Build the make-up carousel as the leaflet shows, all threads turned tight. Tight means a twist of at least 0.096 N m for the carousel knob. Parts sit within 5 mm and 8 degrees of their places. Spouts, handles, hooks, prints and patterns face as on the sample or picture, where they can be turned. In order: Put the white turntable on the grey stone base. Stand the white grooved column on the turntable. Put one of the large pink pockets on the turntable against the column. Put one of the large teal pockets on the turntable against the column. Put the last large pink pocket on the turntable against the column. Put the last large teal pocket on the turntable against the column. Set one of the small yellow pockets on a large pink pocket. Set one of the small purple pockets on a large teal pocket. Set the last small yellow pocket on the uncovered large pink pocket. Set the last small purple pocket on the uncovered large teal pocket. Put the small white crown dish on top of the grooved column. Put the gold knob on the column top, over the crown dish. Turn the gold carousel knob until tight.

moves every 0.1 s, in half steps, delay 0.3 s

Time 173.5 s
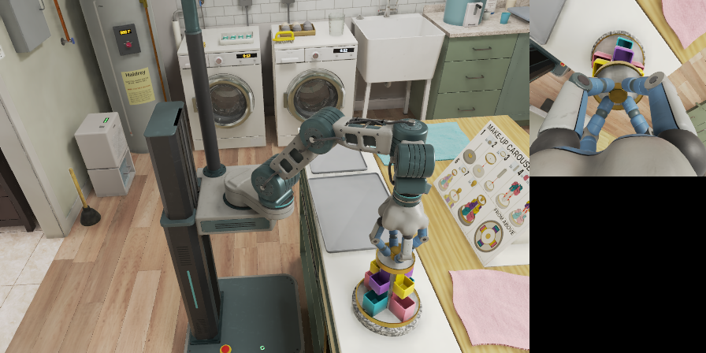C536 R571687424500600501491501400024t500480658i521500657m500523657r478500657e532631474

R498502498500610500500
R498502498500610502500t500507497i489501495m500488495r510501495
R498502498500612502500t500503499i496500498m500496498r504500498
R498502498500602500500t500499500i501500500m500501500r499500500
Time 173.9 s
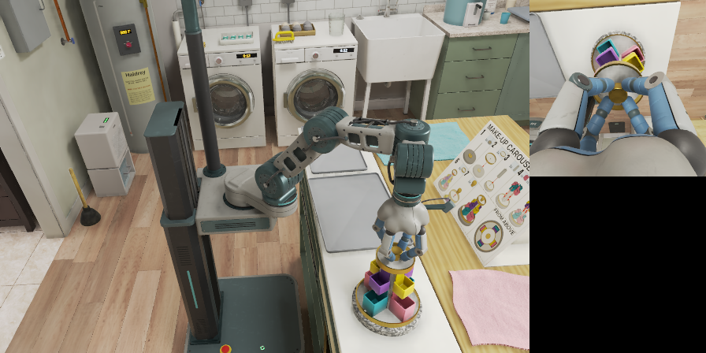C536 R571687424501600500421501439024t500480658i522500657m500523657r478500657e534631476

R498502498500528500500t500497500i503500500m500503500r497500500
R498502500500442500500t500495500i505500500m500505500r495500500
R498502500500398500500t500492500i507500500m500507500r493500500
R502500500500390500500t500493499i504500500m500503500e492500495
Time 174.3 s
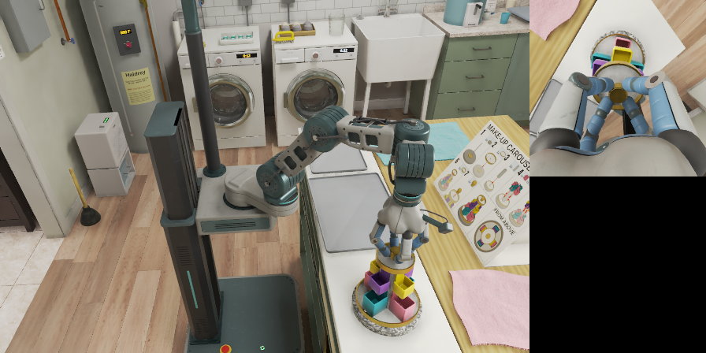C536 R571687424500600500400500506027t500478658i523500657m500524657r477500657e534631477

R500500500500388500500t500497499r498500500
R498500500500388500500
R502500502500388500500t500501500
R502500502500390500500
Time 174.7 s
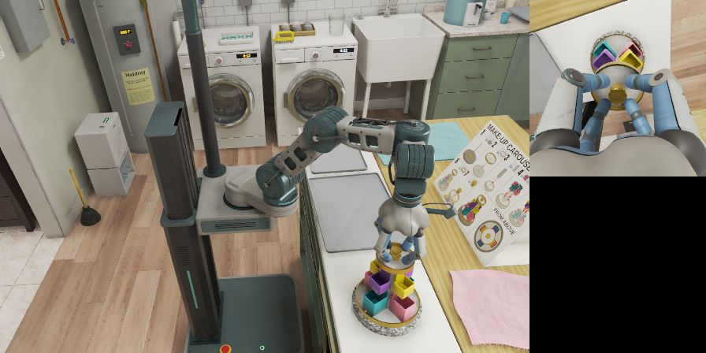C536 R571687424500600500421500438041t500470657i529500657m500529657r470500657e534631476

R498500498500390500500
R498500498500388500500e485498487
R500500502500388500500
R498500500500390500500
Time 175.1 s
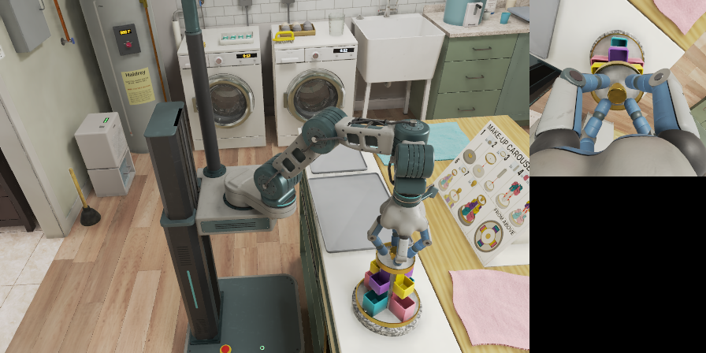C536 R571687424500600500492500400039t500470657i529500657m500529657r470500657e533631475

R500500500500390500500
R500500500500388502500
R500500500500388500500
R500498502500390500500
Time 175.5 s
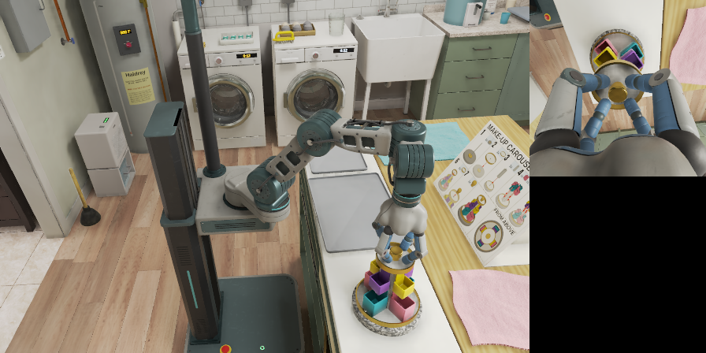C536 R571687423500600500568500427039t500471657i529500657m500529657r470500657e530631473

R500498500500390500500
R500498500502390500500
R500500500502390500500
R500498498500390498500
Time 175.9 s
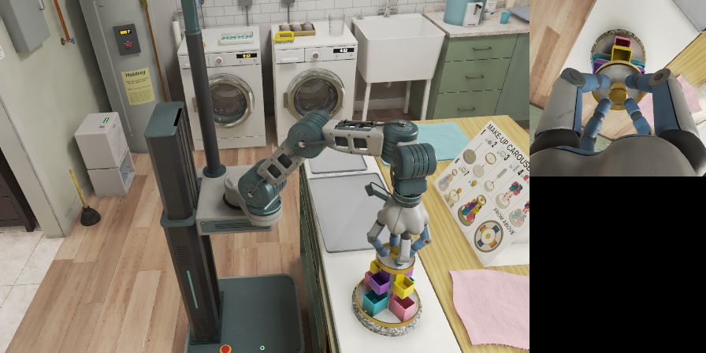C536 R571687424500600500600500502039t500471657i529500657m500529657r470500657e524631471

R500498500500390498500
R500496500500390500500
R502496498500390500500
R504498498500390498500e483506483
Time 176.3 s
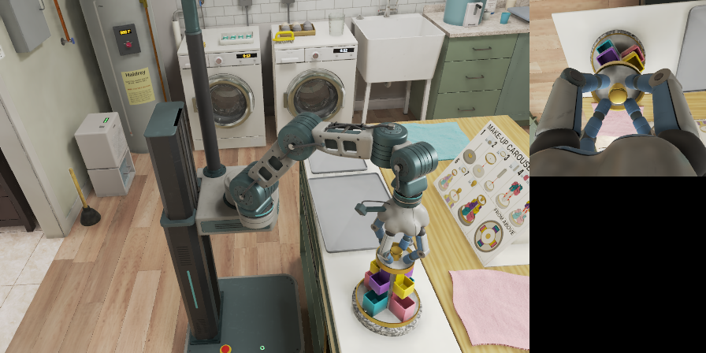C536 R571688424500600500566500575039t500471657i529500657m500529657r470500657e517631469

R500498498500390498500
R498496498500390500500t500504500i496500500m500496500r503500500
R500500500500390500500m500495500
R500504502500396500500t500504500i496500500r503500500
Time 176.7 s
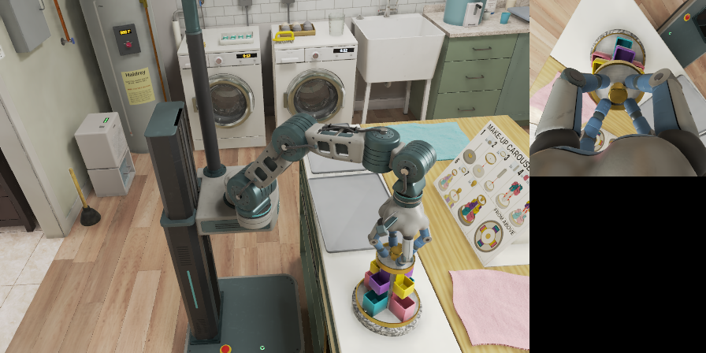C536 R571688424500600500489500599039t500471657i529500657m500529657r470500657e514630467

R500502502500432500500t500504500i496500500m500495500r503500500
R498502500t500504500i496500500m500495500r503500500
R500502500502496498500t500504500i496500500m500500499r503500501
Rt500499500i496500500m500501499r503500500
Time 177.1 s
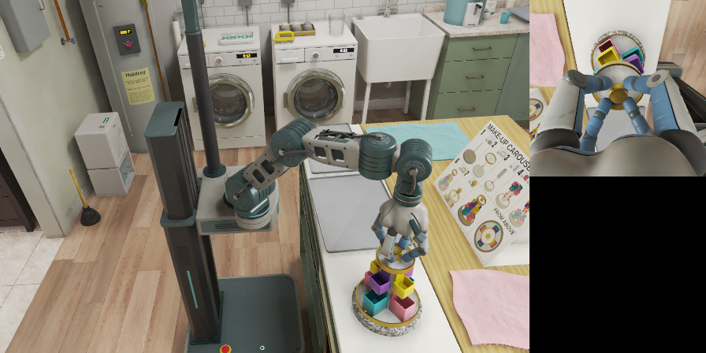C536 R571687424500600499422500563031t500475657i525500657m500525657r473500657e513632463

R502502502500502500500t500501500i498500500m500496499r501500500
Rt500504498i493500496m500490497r505500497
R500502500t500508497i488500494m500486495r510500495
R502500500500502500500t500507497i490500495m500489496r509500496
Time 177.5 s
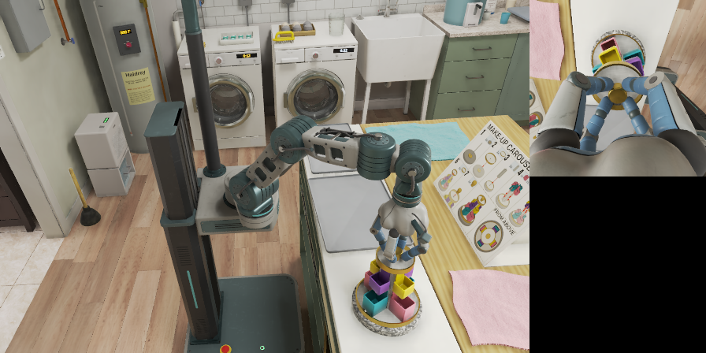C536 R571687424500600500419500559029t500477657i522500658m500525657r476500657e513630464

R500500500500514500500
R500500500500532500500m500488495r509500496
R500500500500562500500
R502500500500590500500t500507497i489500495m500487494r510500496e500502502
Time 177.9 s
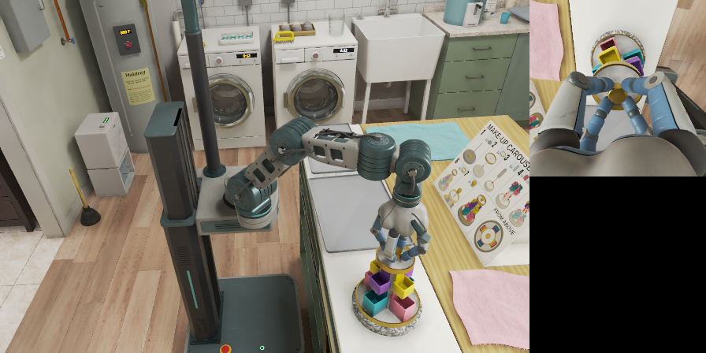C536 R571687424500600500420500561025t500478657i521500657m500522657r477500657e513631464

R502500500500604500500t500508496i488500494m500486493r511500495
R502500500500606500500e500508500
R502500500500606500500e498514498
R502500500500606500500e500514500
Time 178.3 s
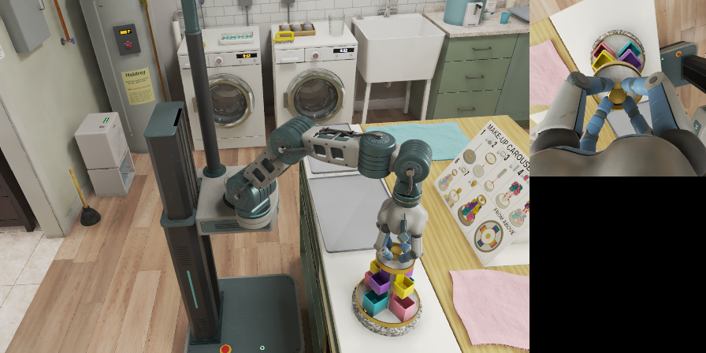C536 R571687424500600500461500592025t500478657i521500657m500522657r477500656e513631464

R502500500500606500500
R502500498500606500500
R502500498500606500500
R502500498498606500500
